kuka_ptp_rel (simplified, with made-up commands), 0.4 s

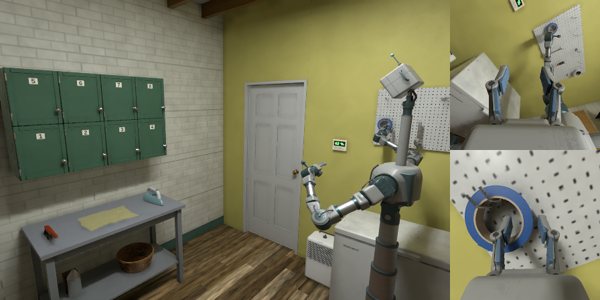R joints 67 101 -45 82 -13 -75 -82, 231 -899 765, -14 -94 32, -91 -1 -42, 46. L joints 46 34 -30 114 -65 52 -157, 434 7 545, 0 -100 0, -49 0 87, 56. Torso joints 564. Base. Camera -263 1744 1000, 67 -72 -19, -73 -68 0

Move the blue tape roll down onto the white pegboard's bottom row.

R: PTP_REL {A1 -0.98, A2 3.51, A3 -4.15, A4 14.78, A5 2.27, A6 -13.11, A7 2.42}
L: PTP_REL {A1 0.05, A2 -0.06, A3 -0.05, A4 -0.09, A5 -0.03, A6 0.01, A7 -0.01}
